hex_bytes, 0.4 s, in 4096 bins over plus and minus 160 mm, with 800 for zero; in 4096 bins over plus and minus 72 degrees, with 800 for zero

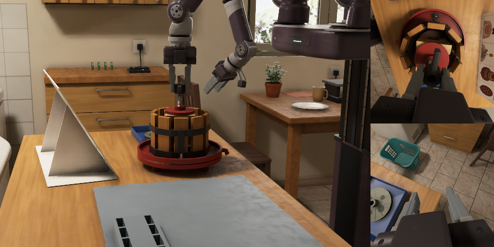R 109 302 1902, -51 73 46, 66 0 75, 54. L -14 229 1447, 0 100 -1, -100 0 1, 34. Base. Camera 465, 0 23 97, 100 -1 0

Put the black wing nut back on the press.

8008008008008008006BE7FC7F982E801801BB5C05800800800
